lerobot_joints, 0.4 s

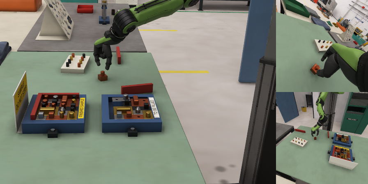R joints 10 40 60 -75 92, 389 -603 64, -1 -3 -100, -18 -98 3, 22, tips 15 21 124, 15 72 125, 7 44 74, -10 40 66. Torso joints 932. Base. Camera 1477 319 558, -76 -52 -39, -58 81 4
{"j1.pos": 10.0, "j2.pos": 39.5, "j3.pos": 60.2, "j4.pos": -74.8, "j5.pos": 91.8, "grip.pos": 23, "thumb_x.pos": 14.6, "thumb_y.pos": 21.0, "thumb_z.pos": 124.2, "index_x.pos": 15.3, "index_y.pos": 72.1, "index_z.pos": 125.1, "middle_x.pos": 6.6, "middle_y.pos": 43.6, "middle_z.pos": 74.0, "ring_x.pos": -9.8, "ring_y.pos": 40.1, "ring_z.pos": 65.9, "t1.pos": 931.8, "forward.pos": 0.0, "left.pos": 0.0, "turn_left.pos": 0.0}

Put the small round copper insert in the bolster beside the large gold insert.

{"j1.pos": 11.2, "j2.pos": 38.2, "j3.pos": 54.4, "j4.pos": -68.2, "j5.pos": 90.2, "grip.pos": 13, "thumb_x.pos": 15.2, "thumb_y.pos": 28.2, "thumb_z.pos": 124.3, "index_x.pos": 15.3, "index_y.pos": 66.0, "index_z.pos": 125.1, "middle_x.pos": 6.6, "middle_y.pos": 43.5, "middle_z.pos": 74.1, "ring_x.pos": -9.8, "ring_y.pos": 40.6, "ring_z.pos": 66.2, "t1.pos": 931.8, "forward.pos": 0.0, "left.pos": 0.0, "turn_left.pos": 0.0}
